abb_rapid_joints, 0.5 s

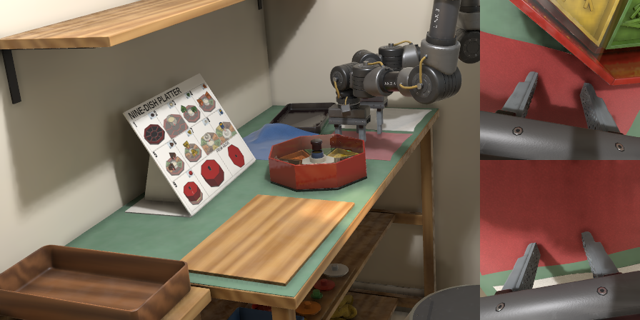R joints -3 1 -23 96 -6 -92 126, 362 -126 20, 0 0 -100, 99 -12 0, 55. L joints 4 -3 -34 86 -3 -91 -60, 382 50 20, 1 0 -100, 99 -12 1, 56. Torso joints 940. Base. Camera -71 2077 695, 35 -88 -31, -94 -33 -10
T_ROB_R: MoveAbsJ [-3.1,1.1,-22.9,95.8,-6.3,-92.3,126.2], vmax, fine, tool0;
T_ROB_R: g_MoveTo 54.9;
T_ROB_L: MoveAbsJ [4.5,-2.7,-33.7,86.4,-2.7,-91.4,-60.3], vmax, fine, tool0;
T_ROB_L: g_MoveTo 56.0;
Set_torso [939.9];
Set_base [0.0,0.0,0.0];

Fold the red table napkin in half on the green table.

T_ROB_R: MoveAbsJ [-2.9,0.7,-22.4,95.4,-6.4,-92.5,125.7], vmax, fine, tool0;
T_ROB_L: MoveAbsJ [4.5,-3.1,-33.0,85.8,-2.9,-91.4,-60.7], vmax, fine, tool0;
